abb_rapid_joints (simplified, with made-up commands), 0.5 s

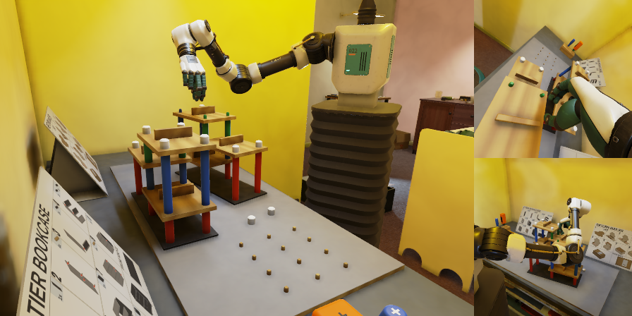R joints 38 56 91 85 -103 -42, 465 -449 329, 2 -2 -100, 57 82 -1, 30, tips 15 24 124, 23 69 125, 6 69 125, -10 40 66, -22 39 59. Torso joints 447. Base. Camera 1357 223 450, -83 -48 -30, -50 87 1
MoveAbsJ [38.4,56.4,90.5,85.5,-102.7,-42.0], v10, fine, tool0;
g_MoveTo 30.0;
Set_thumb [14.6,24.0,124.4];
Set_index [23.4,69.1,125.0];
Set_middle [6.2,68.9,124.9];
Set_ring [-10.0,40.3,65.9];
Set_little [-21.8,38.8,59.2];
Set_torso [447.4];
Set_base [0.0,0.0,0.0];

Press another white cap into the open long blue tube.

MoveAbsJ [38.4,56.3,90.8,85.4,-102.7,-41.7], v200, fine, tool0;
g_MoveTo 30.3;
Set_thumb [14.8,23.3,124.4];
Set_index [23.4,69.0,125.1];
Set_ring [-10.4,40.3,65.1];
Set_little [-21.5,39.0,58.4];
Set_base [-8.1,-91.2,2.0];
